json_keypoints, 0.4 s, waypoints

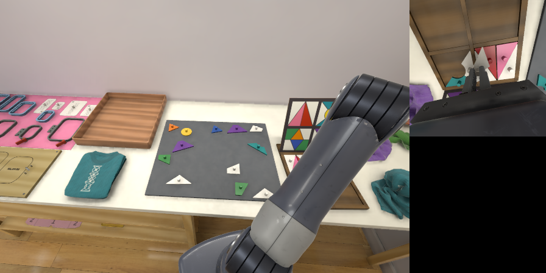R 323 -448 70, 0 0 -100, 15 99 0, 10. Base. Camera 17 130 690, 66 -19 -73, -28 -96 0
{"arm": {"points": [323.2, -447.8, 189.6, 320.8, -462.4, 69.5, 325.5, -432.6, 69.6]}, "base": [0.0, 0.0, 0.000]}

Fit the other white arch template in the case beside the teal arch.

{"arm": {"points": [305.3, -544.2, 183.4, 308.4, -554.4, 63.4, 301.3, -535.8, 63.3]}, "base": [0.0, -0.1, 0.000]}
